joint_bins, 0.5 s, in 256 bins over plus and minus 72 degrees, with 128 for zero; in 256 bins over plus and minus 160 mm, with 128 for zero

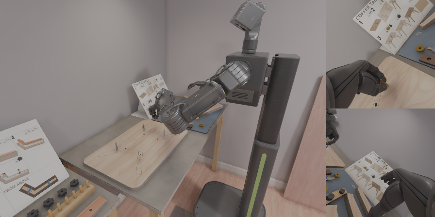R joints 84 93 -121 140 -25 -33 98, 419 -281 189, 49 15 -86, 82 25 52, 81, tips 13 -10 103, 18 89 104, 3 90 105, -11 90 102, -24 88 86. L joints 43 41 -60 110 30 -69 49, 521 107 109, 0 0 -100, -98 21 0, 1, tips 13 -34 104, 20 -49 106, 5 -45 105, -9 -35 47, -18 -35 43. Torso joints 757. Base. Camera -43 958 605, 47 -79 -39, -86 -51 -1

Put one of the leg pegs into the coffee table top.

128 128 128 128 128 128 128 255 128 128 128 128 128 128 128 128 128 128 128 128 128 128 128 123 151 137 120 137 139 134 0 128 128 128 128 128 128 128 128 128 128 128 128 128 128 128 128 128 128 128
